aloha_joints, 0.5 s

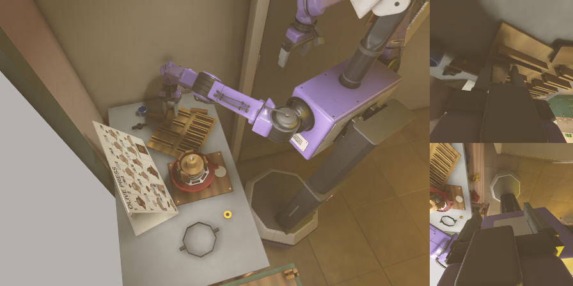R joints 156 14 78 106 4 -100 111, 259 40 432, 0 0 -100, 0 -100 0, 94. L joints 95 26 32 46 -29 -92 -7, 568 427 40, -31 26 -91, -67 -74 1, 43. Torso joints 798. Base. Camera -212 706 1085, 42 -30 -86, -55 -83 2
[1.658, 0.461, 0.552, 0.795, -0.502, -1.607, -0.124, 0.46, 2.727, 0.246, 1.364, 1.858, 0.078, -1.743, 1.944, 1.00, 0.798, 0.000, 0.000, 0.000]

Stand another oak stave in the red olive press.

[1.655, 0.461, 0.551, 0.791, -0.502, -1.605, -0.127, 0.40, 2.727, 0.246, 1.364, 1.858, 0.078, -1.744, 1.944, 1.00, 0.798, 0.000, 0.000, 0.000]
